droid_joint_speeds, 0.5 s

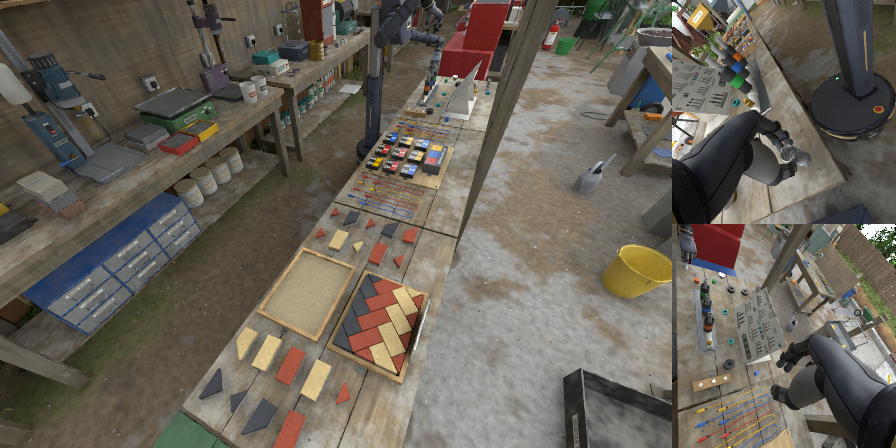R joints 14 80 33 97 108 -107 -29, 371 -481 539, 0 1 -100, 71 71 0, 27, tips 15 26 124, 23 68 126, 7 68 125, -10 40 66, -21 39 59. L joints -23 43 15 96 82 -87 -101, 279 402 67, 0 0 -100, 1 100 0, 22, tips 15 -25 125, 24 -63 126, 6 -61 126, -10 -40 66, -21 -39 60. Torso joints 849. Base. Camera 700 -2431 959, -33 61 -72, 91 42 -5

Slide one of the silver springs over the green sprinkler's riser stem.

[0.00, 0.00, 0.00, 0.00, 0.00, 0.00, 0.00, 0.71, 0.000, 0.000, 0.000, 0.000, 0.000, 0.000, 0.000, 0.000, 0.000, 0.000, 0.000, 0.000, 0.000, 0.000, 0.000, -0.04, 0.02, 0.05, 0.09, 0.03, -0.03, 0.07, 0.95, 0.002, -0.008, -0.001, 0.000, 0.003, -0.001, -0.002, 0.001, -0.002, 0.000, 0.000, -0.009, 0.002, -0.002, -0.008, 0.000, 0.000, 0.000, 0.000]
